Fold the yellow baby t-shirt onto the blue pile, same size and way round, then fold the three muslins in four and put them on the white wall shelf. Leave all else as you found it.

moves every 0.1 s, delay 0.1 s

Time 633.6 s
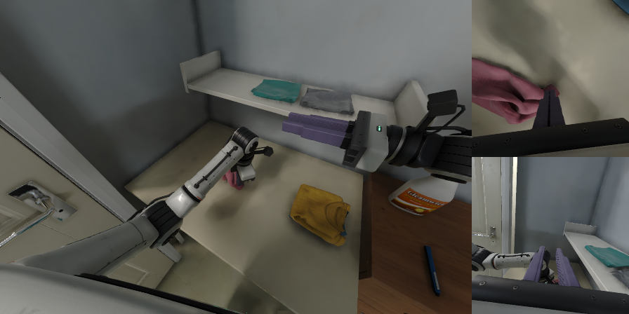C546 R532552328417511555555499584027e633523235 L507639346495599516530517406001e458595286 E512546

L498489504506502503500
L499494502504501501500
hold
L500500500
hold
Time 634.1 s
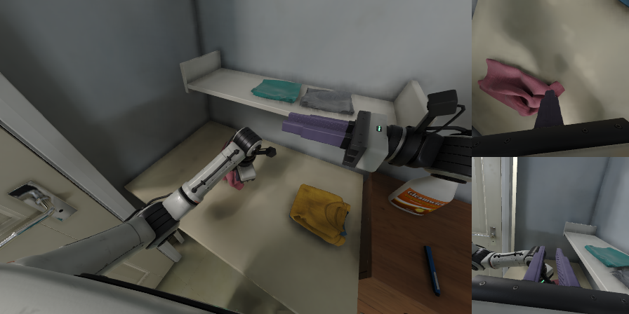C546 R532552328417511555555499584027e633523235 L506634347493596526526527407000e456596286 E512546

hold
hold
L501500498498503500510
L501501497497506500500
L501501497496508500500
L501501496495509499517
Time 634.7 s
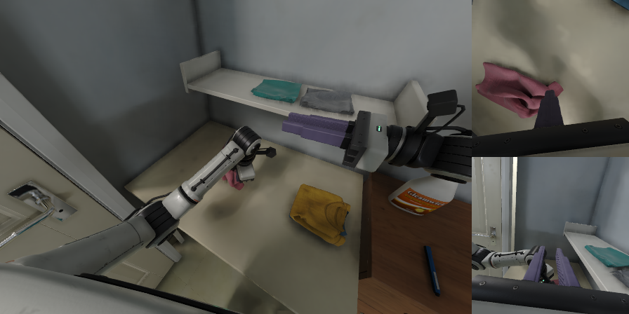C546 R532552328417511555555499584027e633523235 L506634346494597524520524405006e455596286 E512546

L501502495495510499500
L501503495494511500507
L501503495494511500500
L501504495494511499500
L501507496495511499500
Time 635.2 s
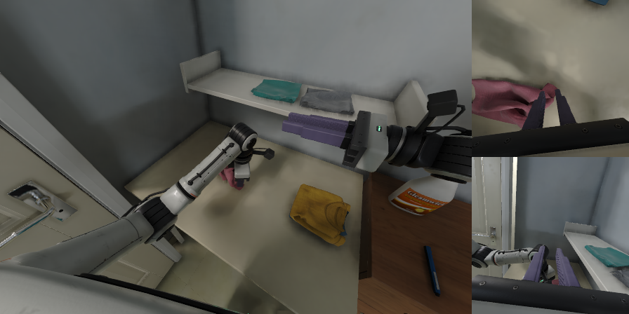C546 R532552328417511555555499583027e633523235 L507635344499599515503515401024e454594288 E512546

L501510497496510500500
L501511497496509500500
L501511498497507500500
L500507499
L500502499500501500500
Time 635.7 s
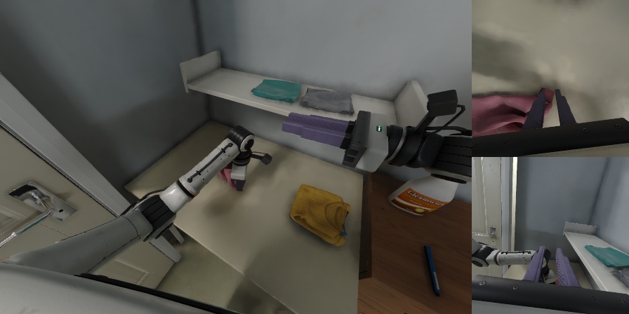C546 R532552328417511555555499583027e633523235 L508641342501600506484506401024e453593289 E512546

hold
hold
L501503501
L501507501
L501507500
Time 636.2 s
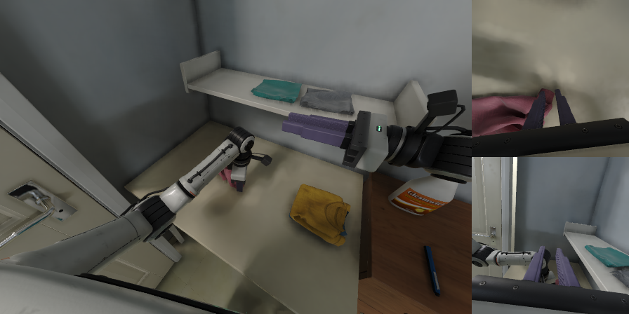C546 R532552328417511555555499583027e633523235 L508642342501600506484506402024e453594289 E512546

L501505500
hold
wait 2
L500501500
L500502500
L500503500
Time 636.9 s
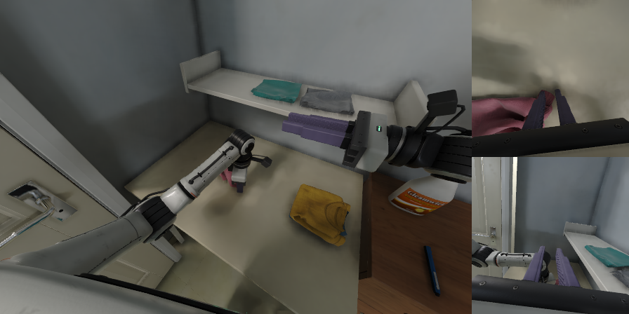C546 R532552328417511555555499584027e633523235 L508644342501600506484506402024e454594289 E512546

L500504500
L500504500499500500496
L500505500
hold
L499504500500500500497
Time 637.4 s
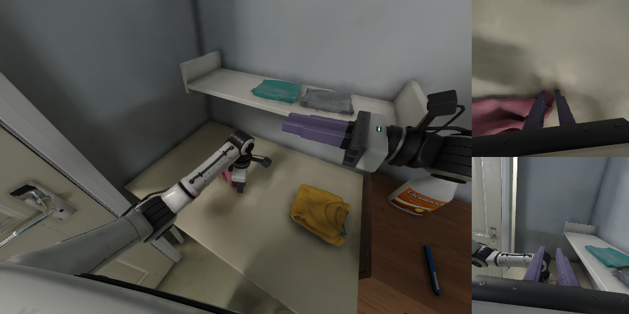C546 R532552328417511555555499584027e633523235 L508644342501600505484505401020e454594289 E512546

L499504500500500500493
hold
L499504499
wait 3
L499504499500500500493
L499504499500500500493
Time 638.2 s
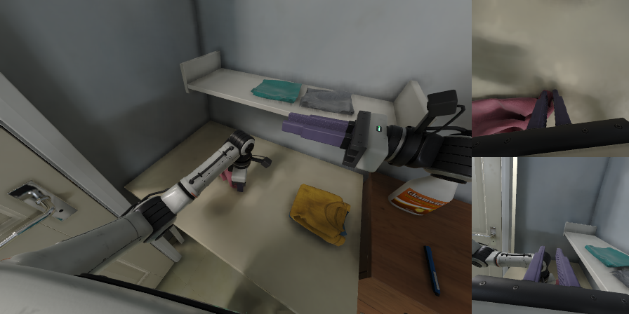C546 R532552328417511555555499583027e633523235 L508644342501600506484506402013e454594289 E512546

L499504499499500501493
hold
L499504499499500500500
L499504499499500500495
hold
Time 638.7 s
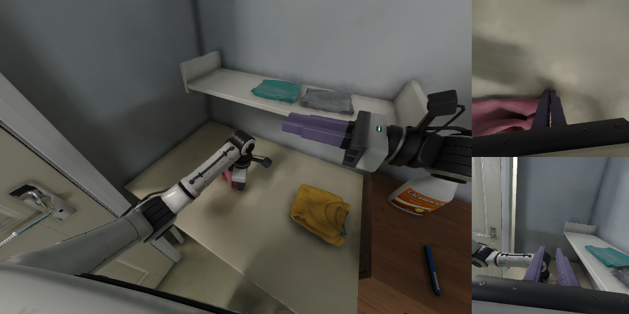C546 R532552328417511555555499583027e633523235 L508644343501600506484506402004e454594289 E512546

hold
hold
hold
L499503499
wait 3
L499493501502500499500
L499486501505500499500
L499482502506500499500
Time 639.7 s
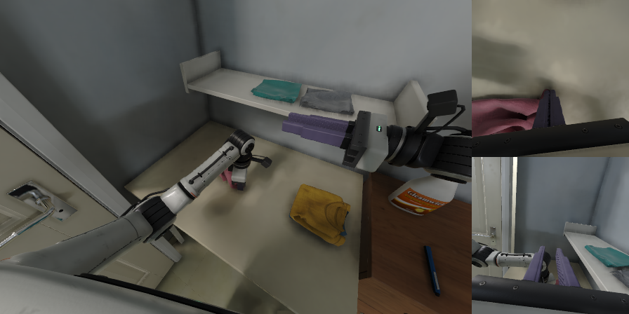C546 R532552328417511555555499583027e633523235 L508643342501600507484508402001e453594289 E512546

L498481503507500499500
L498480504508499499500
L498480504509500499500
L497479505509500498500
L496478506510500498500
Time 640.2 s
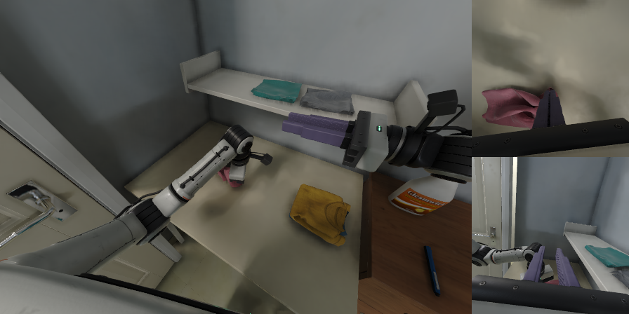C546 R532552328417511555555499584027e633523235 L507632344504597522484523404001e449595288 E512546

L496477507511500499500
L496475507511500499500
L496472507511500498500
L495470507512500498500
L495468508512501498500
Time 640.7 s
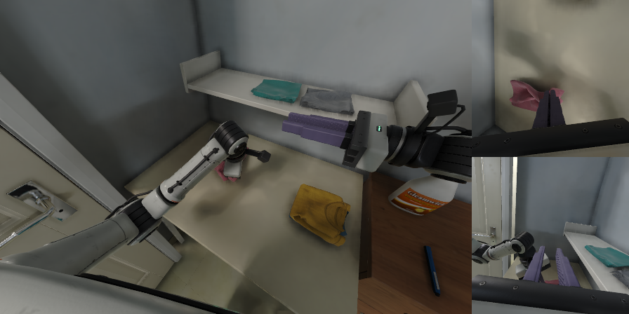C546 R532552328417511555555499584027e633523235 L505618348507590542485543411001e443595288 E512546

L495466509512501498500
L496464510513500498500
L495463510513500498500
L496463509512501498500
L496463508510501498500
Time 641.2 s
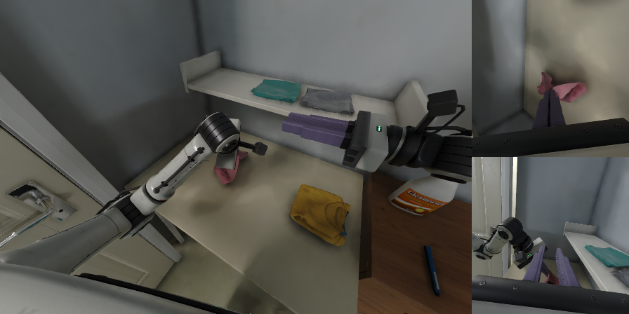C546 R532552328417511555555499584027e633523235 L502599353511577562487563424001e439593291 E512546

L496463508509500498500
L496464507509500499500
L496465507509501499500e500492507
L497464507509501498500
L498466506509501498500
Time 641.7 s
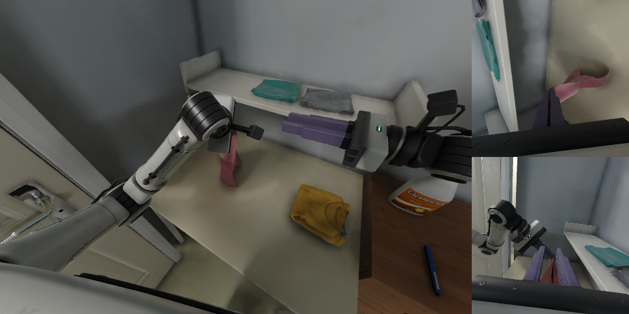C546 R532552328417511555555499584027e633523235 L500578357514564575488576437001e438587296 E512546

L498467505508500499500
L498469505506500499500
L498470504505500499500
L498472504504500499500
L498474503504500499500
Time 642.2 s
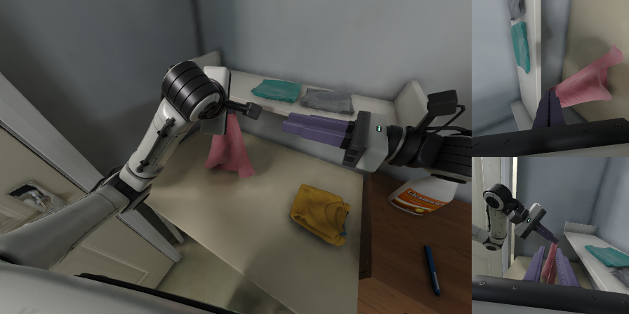C546 R532552328417511555555499583027e633523235 L499562360517554582490584447001e439581301 E512546

L499476503504500499500
L499476503504500499500
L499477503504500500500
L499479503503500500500
L499480502503500499500
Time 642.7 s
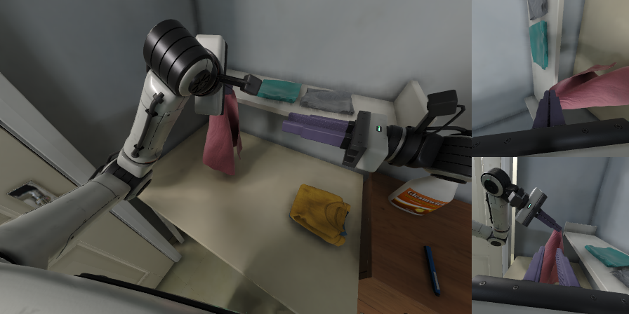C546 R532552328417511555555499583027e633523235 L498546361517547586491588454001e440574305 E512546

L499481502503500499500
L499488501
hold
hold
hold
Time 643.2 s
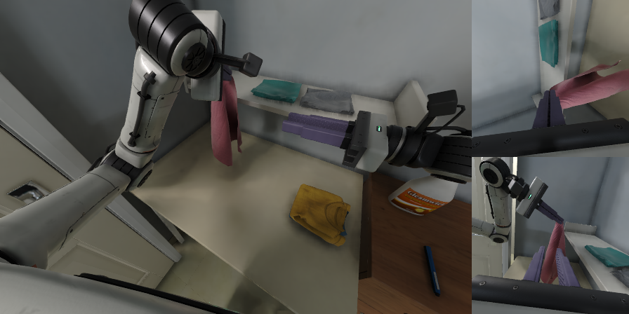C546 R532552328417511555555499583027e633523235 L497539362518544588492590456001e442569307 E512546

hold
hold
hold
hold
hold
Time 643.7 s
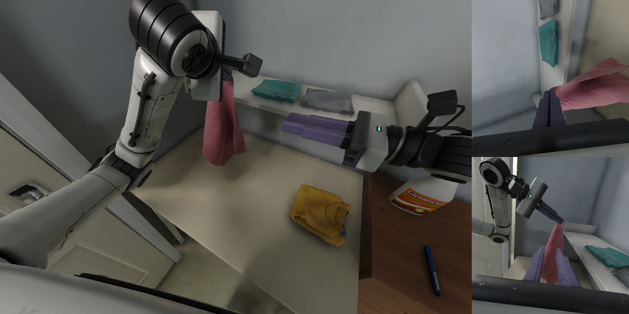C546 R532552328417511555555499583027e633523235 L498539362518544588492590456001e442570307 E512546

hold
hold
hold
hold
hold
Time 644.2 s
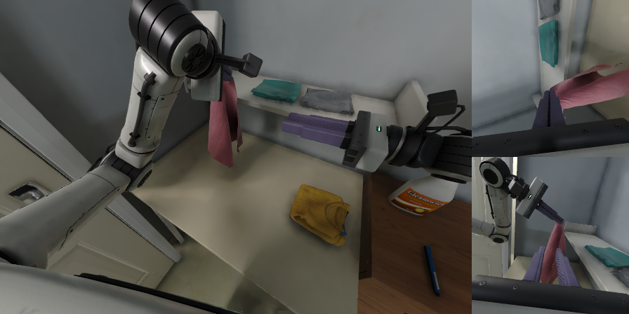C546 R532552328417511555555499584027e633523235 L497539362518544588492590456001e442570307 E512546

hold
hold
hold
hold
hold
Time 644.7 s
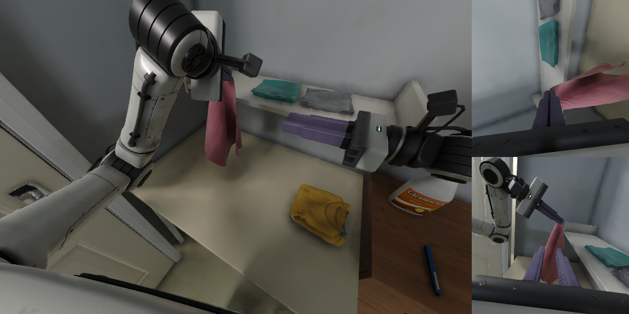C546 R532552328417511555555499584027e633523235 L497539362518544588492590456001e442570307 E512546

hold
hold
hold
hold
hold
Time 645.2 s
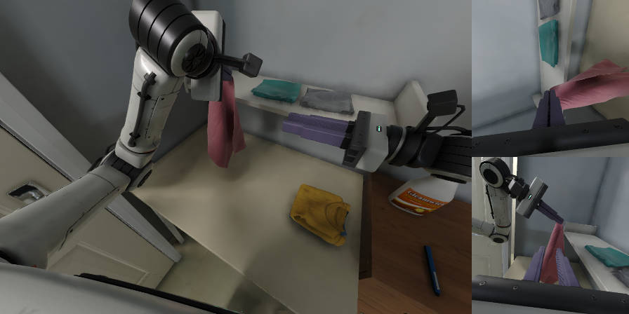C546 R532552328417511555555499584027e633523235 L497539362518544588492590456001e442570307 E512546

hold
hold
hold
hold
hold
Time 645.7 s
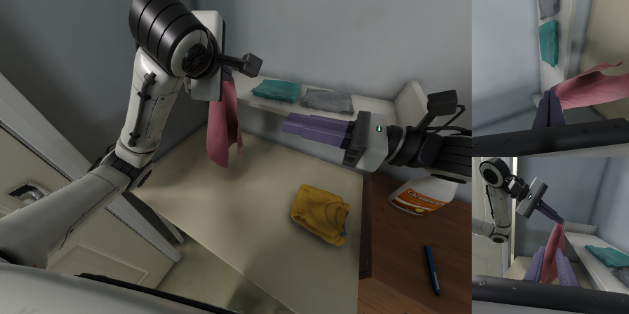C546 R532552328417511555555499583027e633523235 L497539362518544588492590456001e442570307 E512546

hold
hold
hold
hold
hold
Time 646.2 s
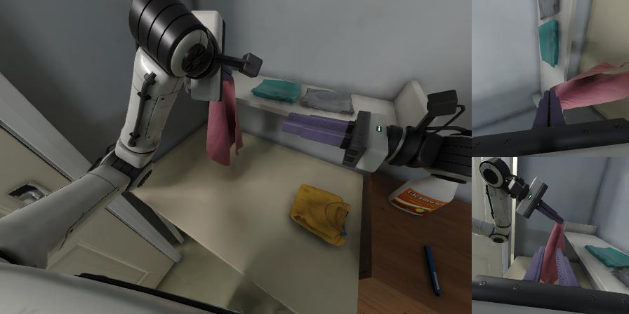C546 R532552328417511555555499583027e633523235 L497539362518544588492590456001e442570307 E512546

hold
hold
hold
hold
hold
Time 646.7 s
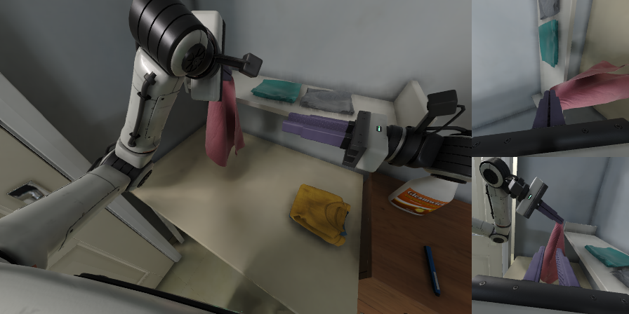C546 R532552328417511555555499583027e633523235 L497539362518544588492590456001e442570307 E512546

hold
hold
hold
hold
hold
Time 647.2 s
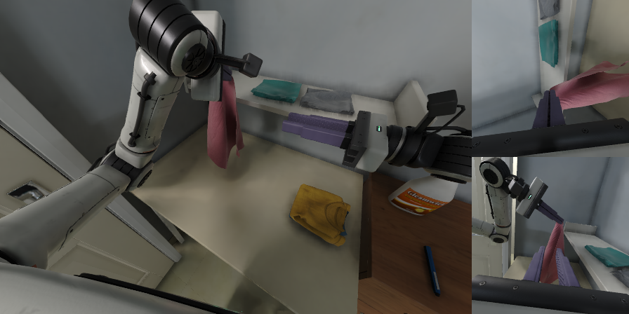C546 R532552328417511555555499583027e633523235 L497539362518544588492590456001e442570307 E512546

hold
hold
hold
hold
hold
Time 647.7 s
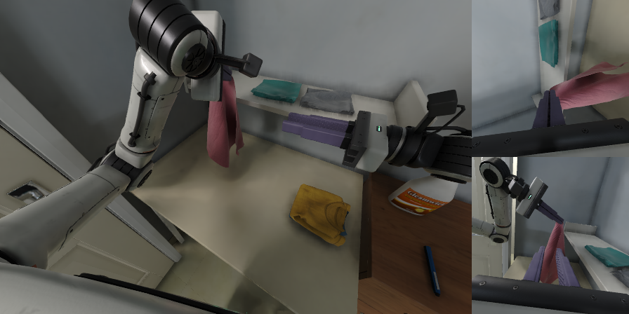C546 R532552328417511555555499583027e633523235 L497539362518544588492590456001e442570307 E512546

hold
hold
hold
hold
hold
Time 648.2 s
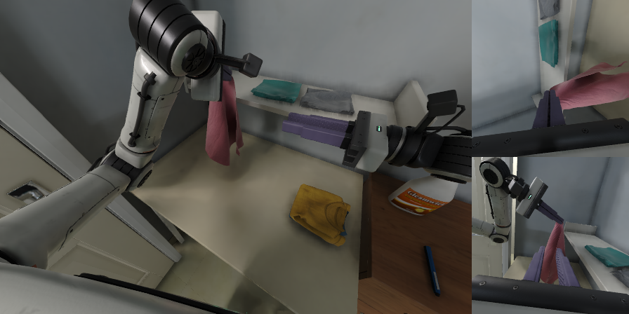C546 R532552328417511555555499583027e633523235 L497539362518544588492590456001e442570307 E512546

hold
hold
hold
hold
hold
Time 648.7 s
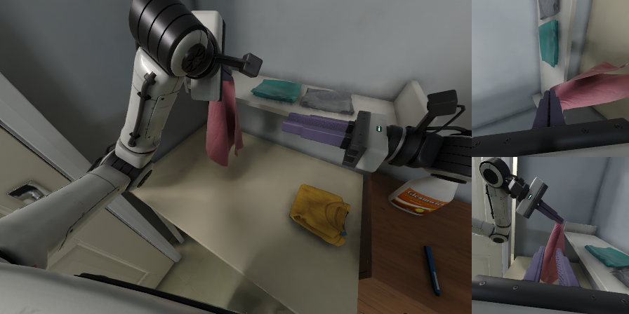C546 R532552328417511555555499583027e633523235 L497539362518544588492590456001e442570307 E512546

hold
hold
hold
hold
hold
